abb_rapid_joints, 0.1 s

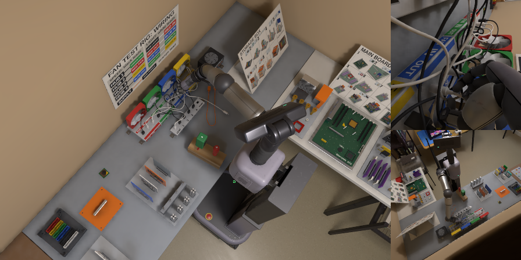R joints 99 7 -25 67 -82 61 -2, 608 -236 858, 57 -3 -82, 5 100 0, 4, tips 14 27 90, 15 52 92, 5 36 61, -8 34 53. Torso joints 829. Base. Camera 73 456 2443, 19 -31 -93, -79 -61 5
MoveAbsJ [99.4,6.9,-24.5,66.8,-81.8,60.6,-2.2], vmax, fine, tool0;
g_MoveTo 4.1;
Set_thumb [14.5,27.4,90.4];
Set_index [15.2,51.9,91.5];
Set_middle [4.9,36.2,61.0];
Set_ring [-8.3,34.1,52.5];
Set_torso [828.8];
Set_base [0.0,0.0,0.0];

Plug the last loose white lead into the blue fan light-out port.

MoveAbsJ [99.6,6.8,-24.5,67.0,-81.8,60.6,-2.3], vmax, fine, tool0;
g_MoveTo 6.0;
Set_thumb [14.3,26.2,90.8];
Set_index [14.9,52.7,91.7];
Set_middle [4.8,36.8,63.9];
Set_ring [-8.3,33.8,54.7];
Set_base [0.0,-0.1,0.0];
